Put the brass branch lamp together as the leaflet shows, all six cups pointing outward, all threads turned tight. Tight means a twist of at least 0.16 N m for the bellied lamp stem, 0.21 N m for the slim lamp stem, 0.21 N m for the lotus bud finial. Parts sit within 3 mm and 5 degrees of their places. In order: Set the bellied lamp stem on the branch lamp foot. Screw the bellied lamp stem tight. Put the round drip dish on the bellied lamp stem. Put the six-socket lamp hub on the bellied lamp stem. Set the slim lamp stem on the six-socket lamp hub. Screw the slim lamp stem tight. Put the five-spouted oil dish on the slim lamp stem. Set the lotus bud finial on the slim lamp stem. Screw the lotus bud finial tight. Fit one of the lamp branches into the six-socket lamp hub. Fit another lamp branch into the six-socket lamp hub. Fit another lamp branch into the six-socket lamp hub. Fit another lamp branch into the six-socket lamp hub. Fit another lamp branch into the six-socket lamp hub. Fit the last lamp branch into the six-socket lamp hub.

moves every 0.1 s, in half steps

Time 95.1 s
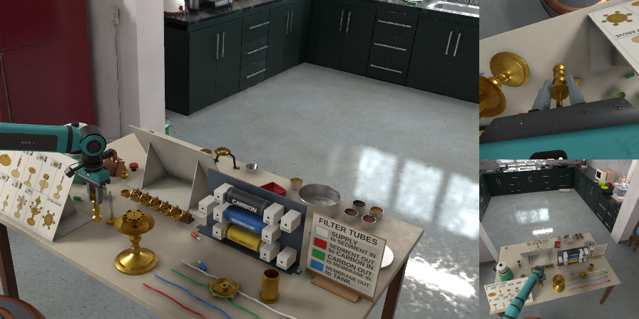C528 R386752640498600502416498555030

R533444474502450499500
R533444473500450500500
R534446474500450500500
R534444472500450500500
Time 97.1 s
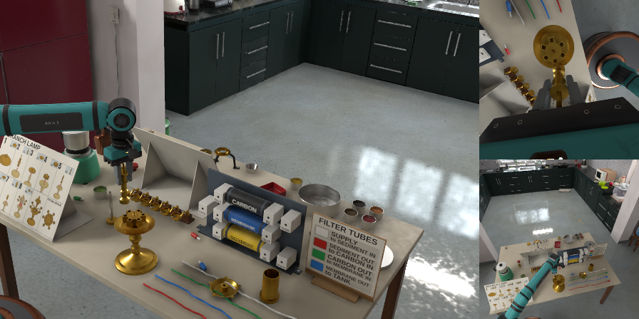C528 R417719618498600501433500426030

R533490473500450497500
R531494474499450498500
R526496478498450497500
R523500483498450497500
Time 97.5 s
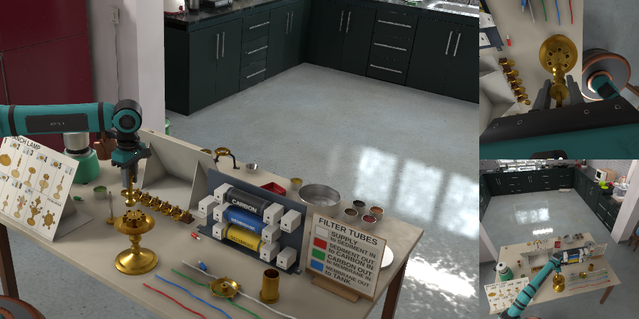C528 R422719614499600501456500410030

R516500487498452496500
R509502491499456498500
R504510494499468498500
R501520498
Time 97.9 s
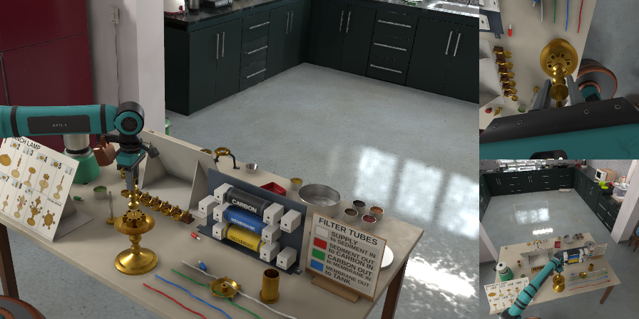C528 R424721612500600500477500403030

R498518499500492500500
hold
hold
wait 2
R498500502
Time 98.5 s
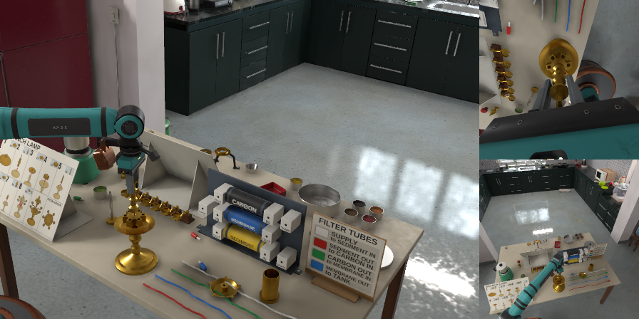C528 R424723612500600500479500402030

R498506502
R498510502
R498512500
R498512500
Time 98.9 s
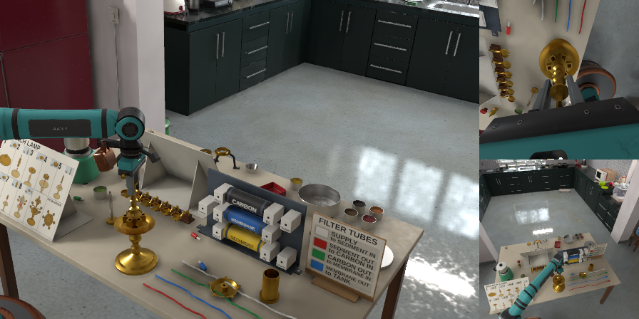C528 R424725612500600500479500402030

R498512500500506500500
R498508500500544500500
R496504499500586498500
R496498499499622498500
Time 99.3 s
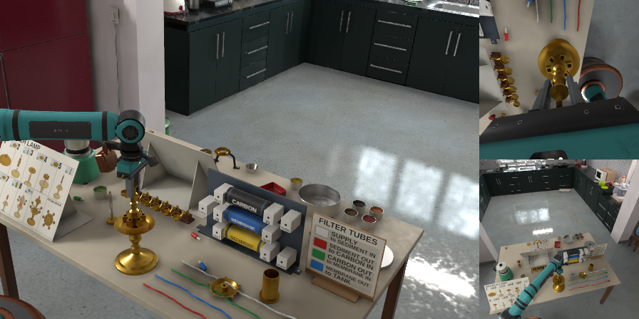C528 R424727612500600500462500408030

R497498499502638499500
R497498499502642499500
R497498500501644499500
R497498500501644498500
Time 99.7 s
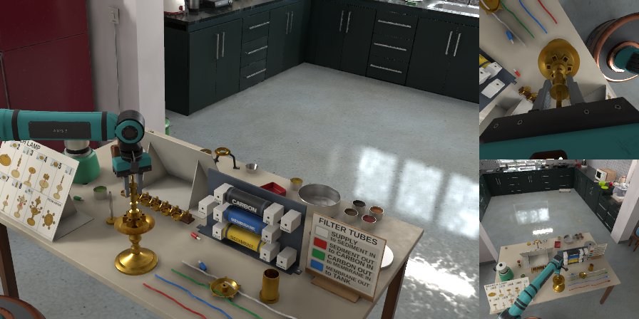C528 R424727612500600500408500460030

R497498501501644498500
R498498502500644498500
R496498500500644498500
R498498500500646498500
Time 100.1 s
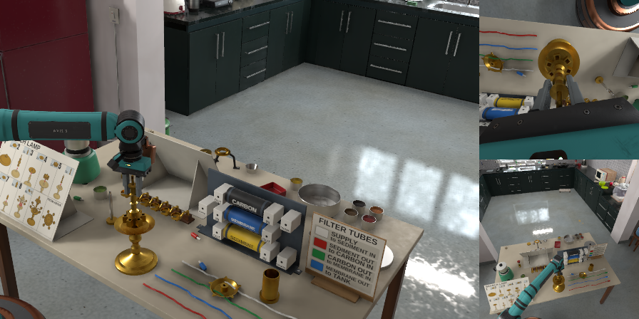C528 R424727612500600500407500537030

R498496501500646500500
R498496501500646500500
R497496500500644500500
R497496501500644500500
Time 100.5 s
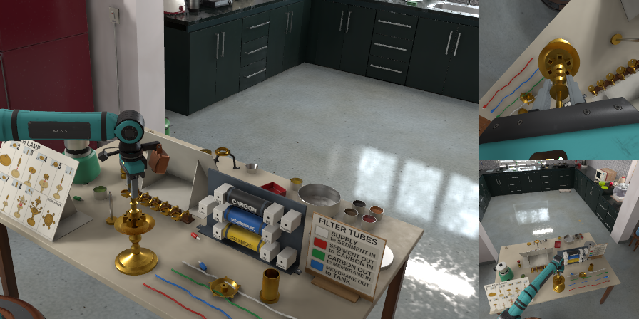C528 R424727612500600500462500593030

R497496501500644500500
R498496502500644500500
R498496500500644500500
R498496500500646500500
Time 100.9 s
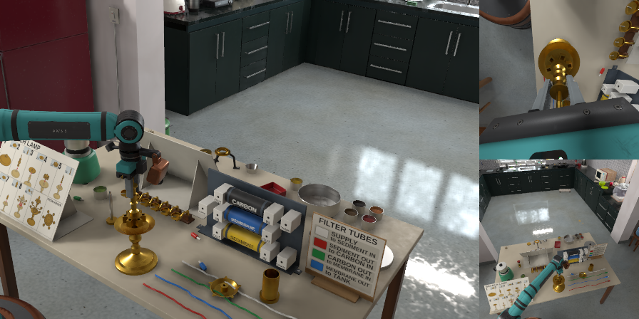C528 R424727612500600500540500592030

R498496501500646500500
R498496501500646500500
R499496501500644500500
R500496500500644500500
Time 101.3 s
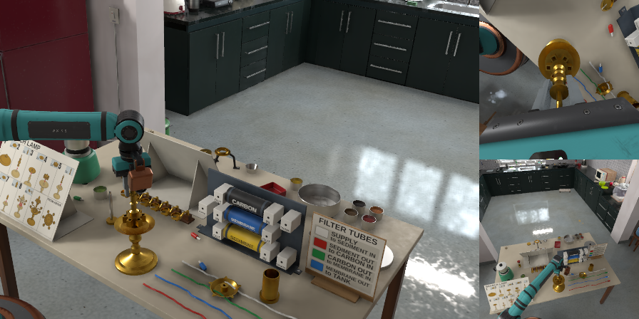C528 R424727613500600500594500535030

R498496499500644500500
R498496500500644500500
R498496500500644500500
R498496499500646500500
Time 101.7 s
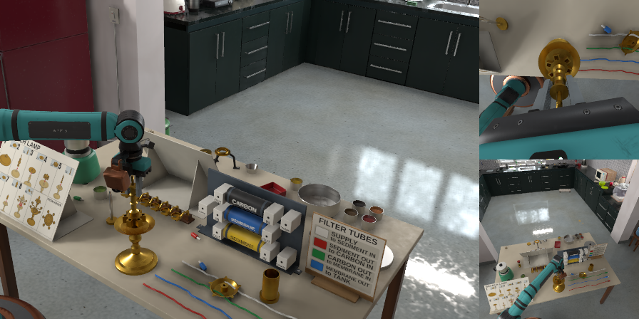C528 R424727613500600500591500458030

R499496498500638500500
R499496498500602500500
hold
hold
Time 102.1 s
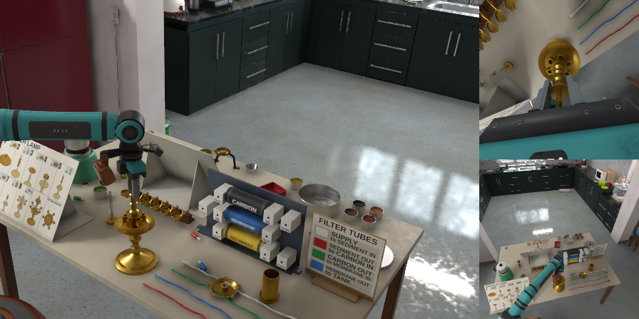C528 R424727612500600500550500413030

hold
hold
hold
R497498501500500500510
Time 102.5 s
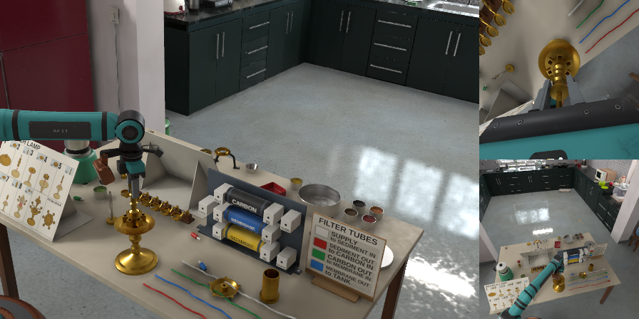C528 R424727612500600500547500412030

hold
hold
hold
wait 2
R496498498500476500500
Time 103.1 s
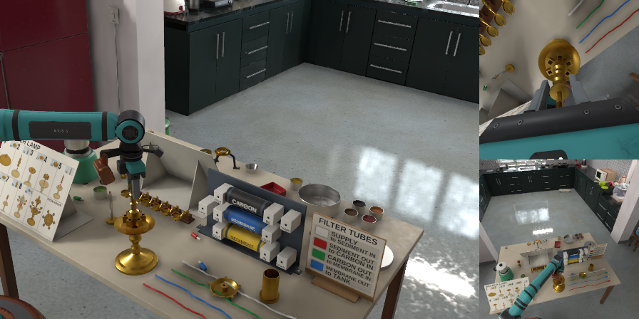C528 R424727612500600500548500412040

R496498498500432500500
R496496500500390500500
R497496500501364498500
R497496500501352499500
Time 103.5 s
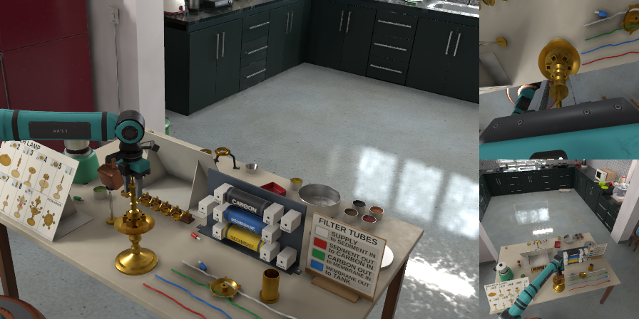C528 R424727612500600500588500452040

R497498499500350500500
R496498500499348498500
R496498501500350498500
R496498500500350498500
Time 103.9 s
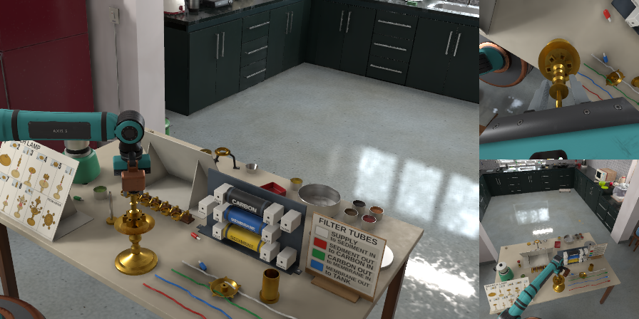C528 R424727612500600500595500532040

R498498500500350500500
R498498499500348500500
R497496500500348500500
R497496500499348499500
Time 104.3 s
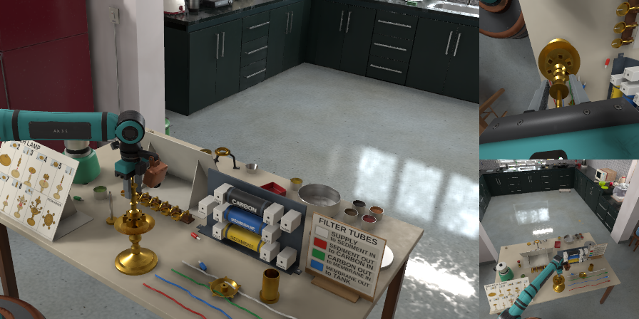C528 R424727612500600500540500592040

R498496501499350498500
R498498501499350498500
R498498500500350500500
R496498500500348500500
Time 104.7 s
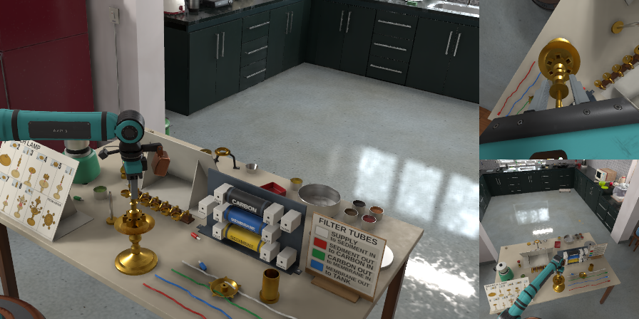C528 R424727612500600500459501591040

R496498499500348500500
R497498501502348501500
R497498500501350501500
R497498500500350500500
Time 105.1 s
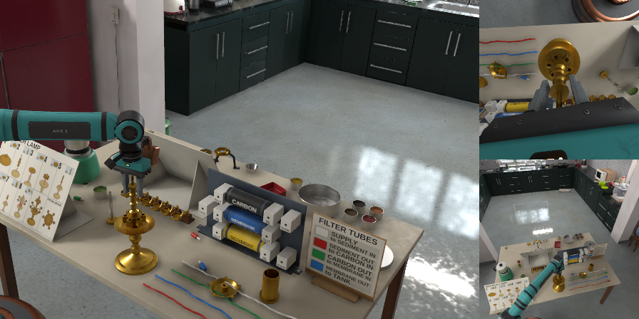C528 R424727612500600500405500531040

R497496499500350500500
R498496500500348500500
R498496500500348500500
R498498502500348500500
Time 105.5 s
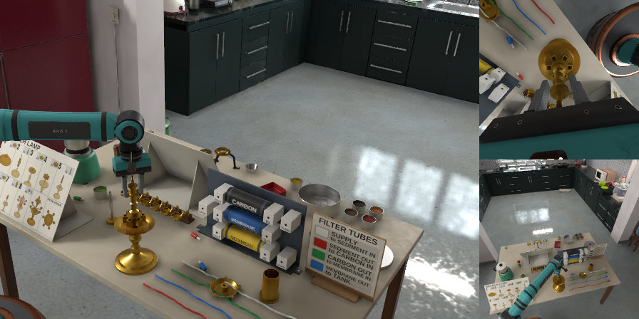C528 R424727612500600500413500450040

R497498501500350500500
R497498500500374500500
R497498500500418500500
hold
